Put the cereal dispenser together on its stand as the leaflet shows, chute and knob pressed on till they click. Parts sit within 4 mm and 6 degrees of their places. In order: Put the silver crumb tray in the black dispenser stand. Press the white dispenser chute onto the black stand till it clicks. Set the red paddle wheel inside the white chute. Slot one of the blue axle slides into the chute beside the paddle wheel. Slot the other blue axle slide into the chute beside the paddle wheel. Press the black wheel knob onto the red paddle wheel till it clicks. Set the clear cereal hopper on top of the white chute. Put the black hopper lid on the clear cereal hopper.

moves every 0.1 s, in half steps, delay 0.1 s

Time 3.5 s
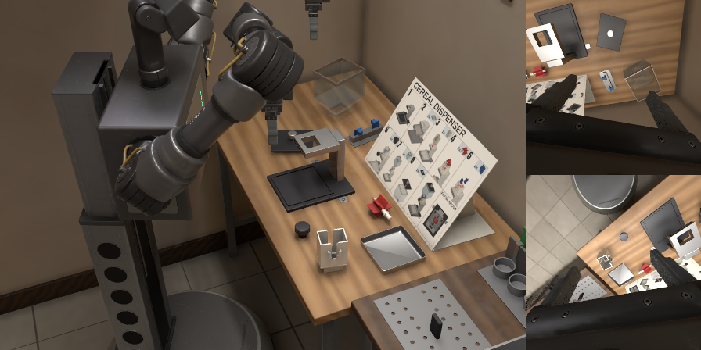C539 R494736582500600500508500600110e493656518 L525736702500600500508500600110e463660715

hold
B500500494
B500500479
R501500498 L501500498 B500500461
L503498495 B500500447
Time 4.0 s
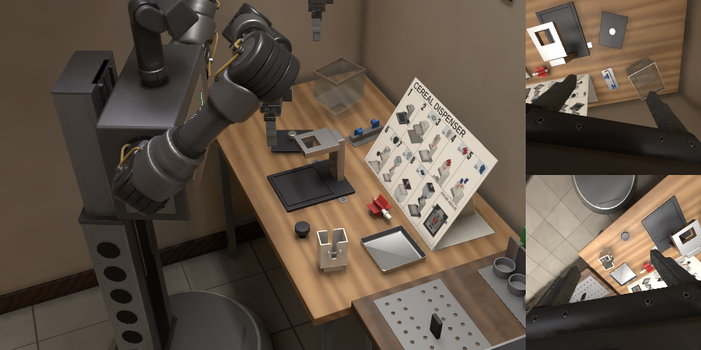C539 R494736580500600500512500599110e491656517 L529736699500600500512500599110e466660714

R500500494 L503498493 B500500442
B500500448
B500500461
B500500481
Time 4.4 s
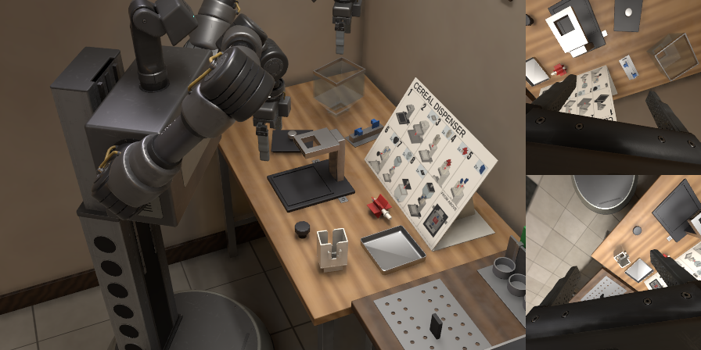C539 R491736566500600500527500596110e479656506 L545736678500600500527500596110e486660704

hold
R501500504 L499500506
L499500504
hold
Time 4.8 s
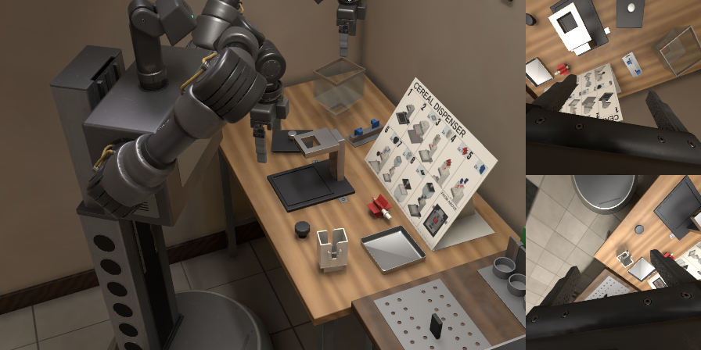C539 R491736566500600500529500596110e476656503 L547736677500600500529500596110e489659702

hold
hold
hold
hold
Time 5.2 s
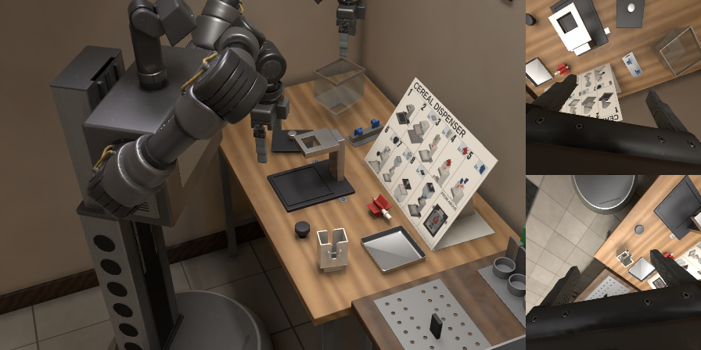C539 R491736565500600500529500596110e476656504 L546736677500600500529500596110e489660702

hold
L497498503498500500500
L496498509496500499500
L492498515494502499500
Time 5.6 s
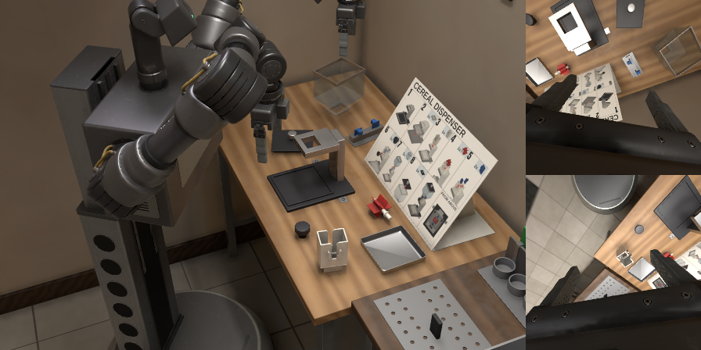C539 R491736565500600500529500596110e476656504 L546736677500600499529501596110e489660703

L491500520491504496500
L488500522489504495500
L486504525486504497500
L484506525484506496500
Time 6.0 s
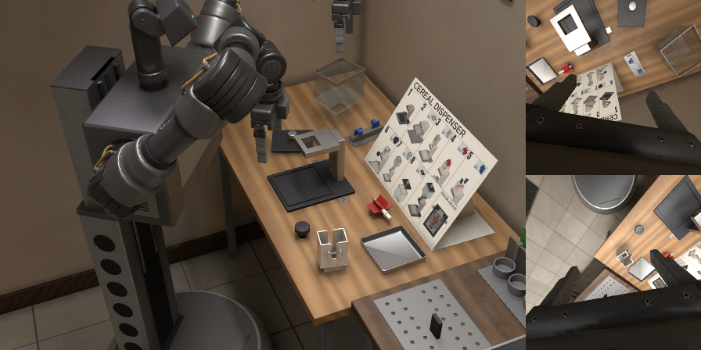C539 R491736565500600500529500596110e476656504 L544736681502600493531506595110e485663709

L484510525481508493500e461538550
L482512522479510493500
L481516518475514492500
L483522512474516489500
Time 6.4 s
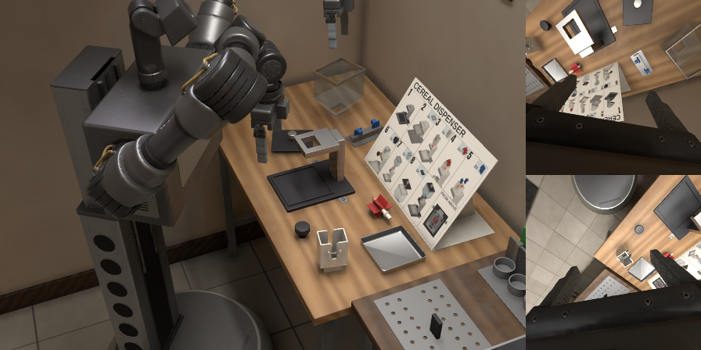C539 R491736565500600500529500596110e476656504 L541738686506598479537518591110e477671718

L487528503472520487500
L491532494472524487500
L495532480470528486500
L498530467471530485500
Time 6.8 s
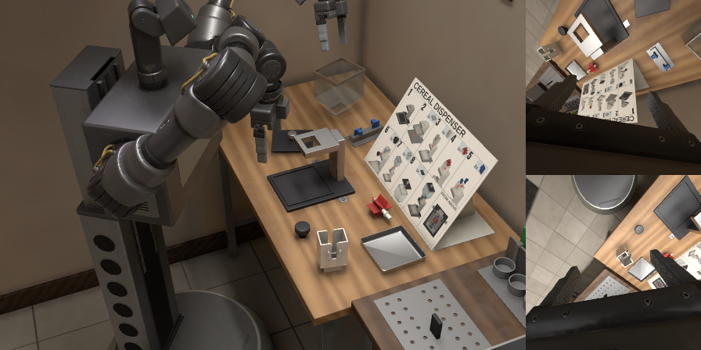C539 R491736565500600500529500596110e476656504 L538744686509591459552531579110e472687730

L503528453471534483500e512594528
L506526442472538479500e527596517
L510520428471542476500e537596509
L512512418471546474500e552592498
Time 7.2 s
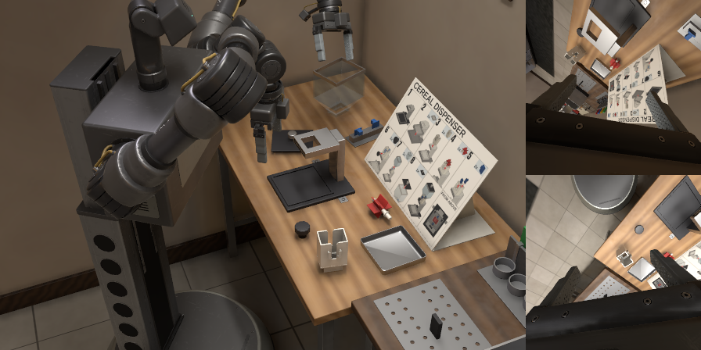C539 R491736565500600500529500596110e476656504 L539749676508579439574536557110e474706735

L512504408474548473500e567582488
L513500396476552471500e576572478
L512498385479554468500e584560467
L509496379482556465500e591544459
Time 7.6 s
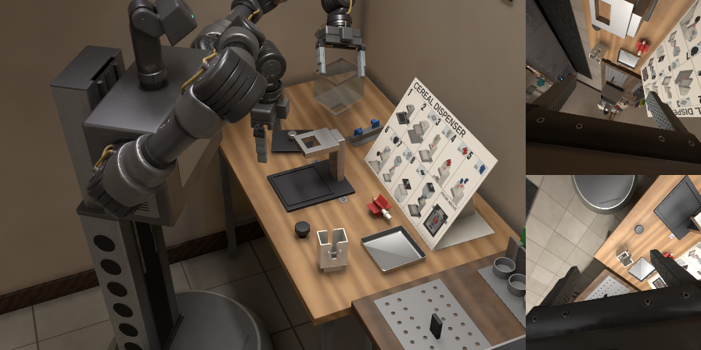C539 R491736565500600500529500596110e476656504 L542751657498566425594527521110e486723733

L504492375484558463500e593530447
L496486375486558464500e597514442
L489482378489558462500e592500434
L483478387491556461500e584484434
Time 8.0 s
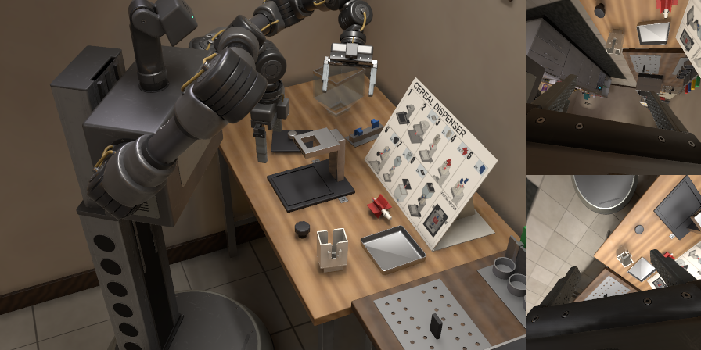C539 R491736565500600500529500596110e476657504 L542749632482560422598502479110e505729723

L477476393493554461500e576470432
L475476403497552462500e569456430
L474478415500548465500e561450429
L471480425502544467500e551448434
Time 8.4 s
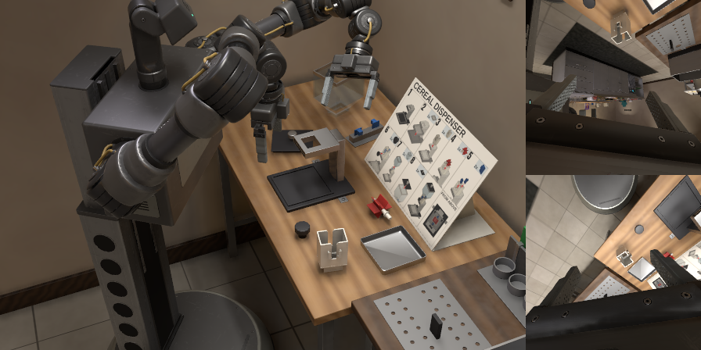C539 R491736565500600500529500596110e477656504 L538744611470564429580477445110e521724709

L471480435502542467500e540442438
L472484446503538470500e530440444
L474488454505534472500e525446449
L479490462506528477500e520452453
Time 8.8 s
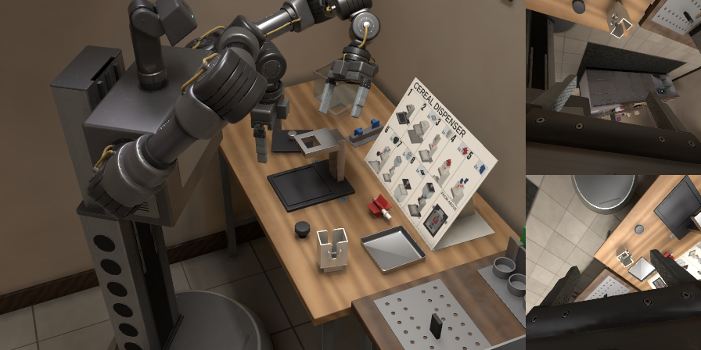C539 R491736565500600500529500596110e476656504 L532741599466573440554463425110e530713696

L483492469505524481500e512454462
L485494476504520484500e506456468
L488496483503516486500
L490496489502512490500
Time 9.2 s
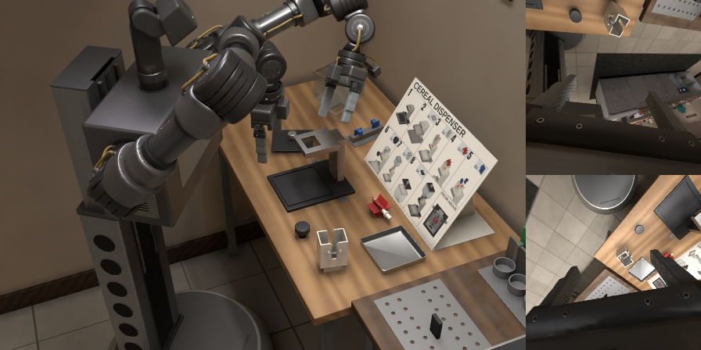C539 R491736565500600500529500596110e476657504 L529740593467579448536460416110e533703688

L496498493502508492500
hold
hold
hold
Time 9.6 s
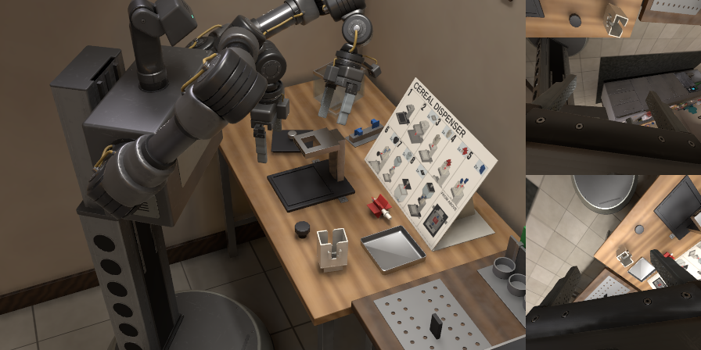C539 R491736565500600500529500596110e476656504 L528739591468581451530459414110e533700684

B498500502
B489500513
B474499530
L492496506 B462499544
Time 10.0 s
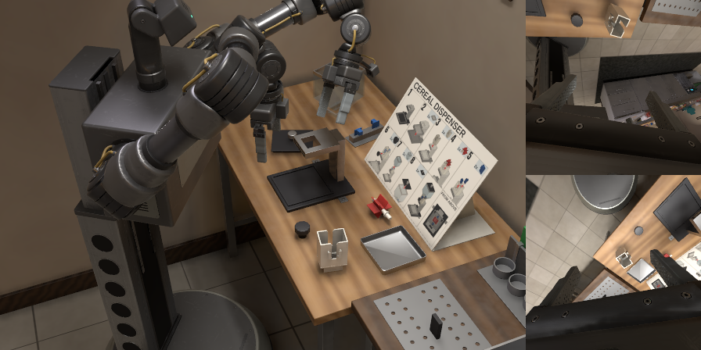C539 R490737567499600500527500596110e476656505 L526740594469581450532460414110e531700686

B460498546
R489496507 B468499538
B483500519
R515504489 L513506488
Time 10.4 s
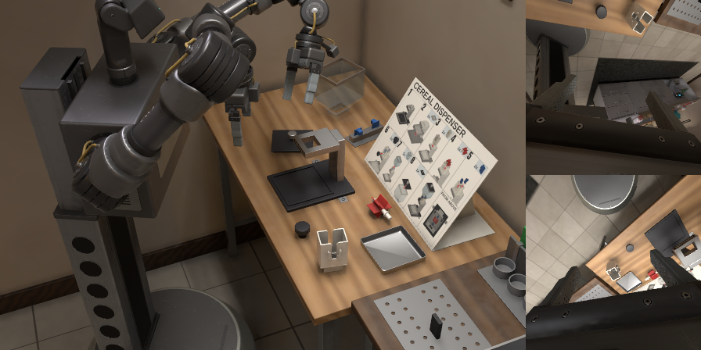C539 R474735582501600499515500599110e471656517 L507738613476581446542458419110e503700704

L516508487
hold
hold
hold
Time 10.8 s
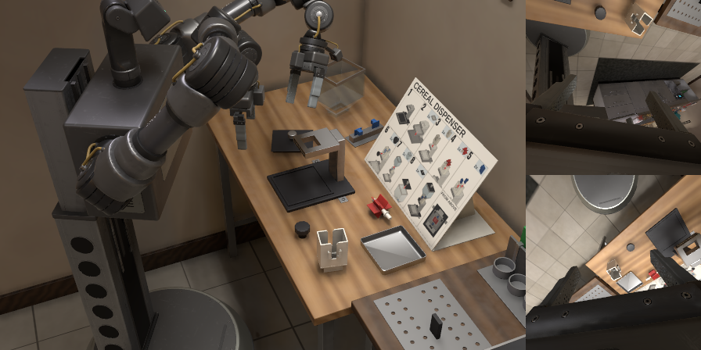C539 R477736579499600500515500599110e470656517 L510740610475581447542460419110e502700704

hold
hold
hold
hold
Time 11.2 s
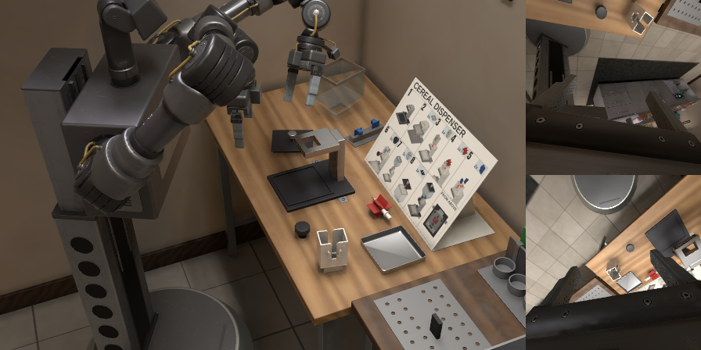C539 R476736580500600500515500599110e470656517 L509739611475581447542459419110e501700704

hold
E500499
E503486
E506464
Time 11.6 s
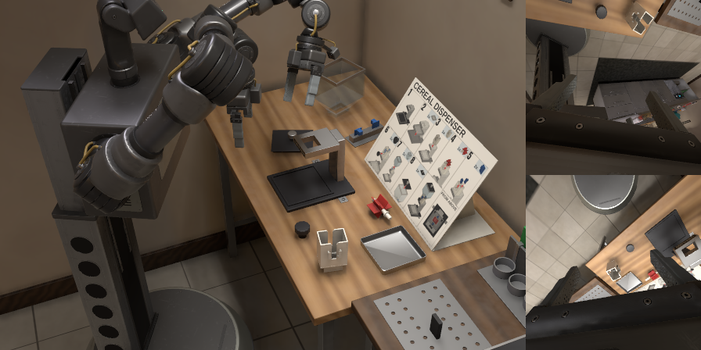C539 R476736580500600500515500599110e470656517 L509739611475581447542459419110e501700704

E509446
E509446
hold
hold
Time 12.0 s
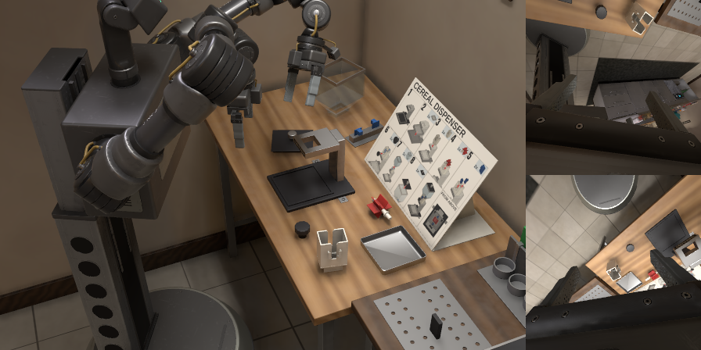C539 R476736580500600500515500599110e470656517 L509739611475581447542459419110e501700704

hold
hold
hold
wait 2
R496512494501520503460 L513522491504500495460
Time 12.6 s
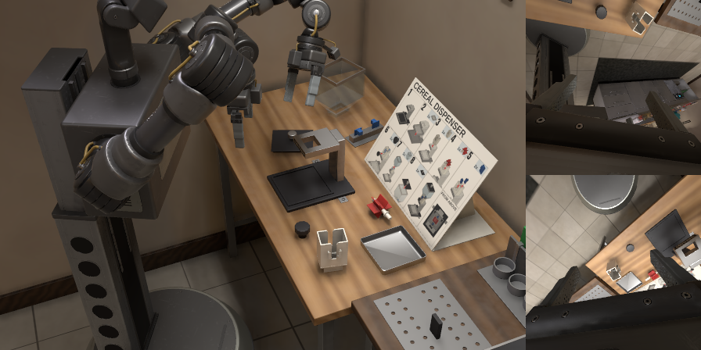C539 R476736580500600500515500599110e470656517 L509739611475581447542459419110e501700704

R492524488504544506460 L530548483510500492460
R491536481505564509460 L545576472517498488460e525492454
R493542477506574511500 L557592466521496483460e529490441
R490544478503580512472 L561600466525496478460e536498426
